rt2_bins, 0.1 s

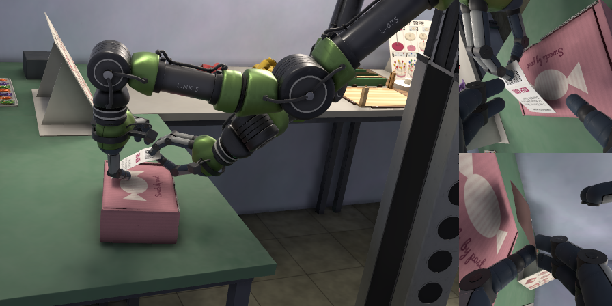R 570 39 144, 88 -45 -18, 20 0 98, 0, tips 0 -6 144, 12 6 146, -12 6 146. L 624 116 168, -35 -61 -71, 35 61 -71, 66, tips 0 42 146, 12 -41 146, -12 -41 147. Base. Camera 662 1207 650, -19 -90 -38, -98 16 13

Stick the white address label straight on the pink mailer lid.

0 128 127 127 127 129 129 255 128 128 128 128 128 128 128 128 128 128 128 128 128 128 128 121 128 128 128 128 128 128 128 128 128 128 128 128
